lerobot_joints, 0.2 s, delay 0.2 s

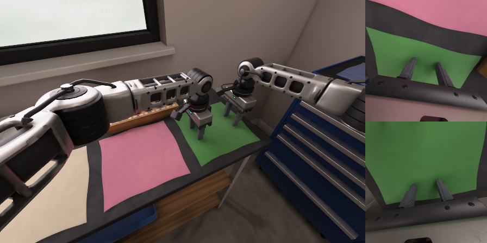R joints 74 42 -80 72 -96 84 -79, 530 -267 14, -3 8 -100, 96 30 0, 50. L joints 80 -12 -95 50 85 -80 -10, 482 -113 14, 1 -3 -100, 95 30 0, 50. Torso joints 441. Base. Head -8 45. Camera 120 -11 437, 70 -10 -71, -14 -99 0
{"right_j1.pos": 73.6, "right_j2.pos": 41.9, "right_j3.pos": -80.3, "right_j4.pos": 71.5, "right_j5.pos": -96.1, "right_j6.pos": 83.9, "right_j7.pos": -78.6, "right_grip.pos": 45, "left_j1.pos": 80.3, "left_j2.pos": -12.5, "left_j3.pos": -94.8, "left_j4.pos": 49.6, "left_j5.pos": 84.8, "left_j6.pos": -79.9, "left_j7.pos": -9.8, "left_grip.pos": 45, "t1.pos": 441.1, "forward.pos": 0.0, "left.pos": 0.0, "turn_left.pos": 0.0, "pan.pos": -7.9, "tilt.pos": 45.0}

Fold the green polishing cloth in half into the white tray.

{"right_j1.pos": 73.3, "right_j2.pos": 41.7, "right_j3.pos": -80.4, "right_j4.pos": 71.2, "right_j5.pos": -96.2, "right_j6.pos": 83.6, "right_j7.pos": -78.8, "right_grip.pos": 45, "left_j1.pos": 80.0, "left_j2.pos": -12.7, "left_j3.pos": -94.9, "left_j4.pos": 49.1, "left_j5.pos": 84.7, "left_j6.pos": -79.6, "left_j7.pos": -10.1, "left_grip.pos": 45, "t1.pos": 440.8, "forward.pos": 0.0, "left.pos": 0.0, "turn_left.pos": 0.0, "pan.pos": -7.9, "tilt.pos": 45.0}
